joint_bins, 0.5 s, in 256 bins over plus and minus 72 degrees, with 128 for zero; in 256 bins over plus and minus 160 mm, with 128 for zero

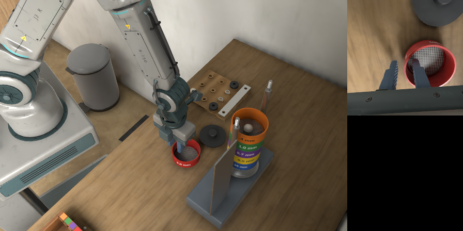R joints 32 34 -15 128 24 20 -80, 335 -273 26, 0 0 -100, 22 -98 0, 25. Torso joints 523. Base. Camera 58 -698 822, 33 51 -79, 80 -60 -5

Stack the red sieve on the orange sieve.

127 125 126 129 127 130 129 1 128 128 128 128
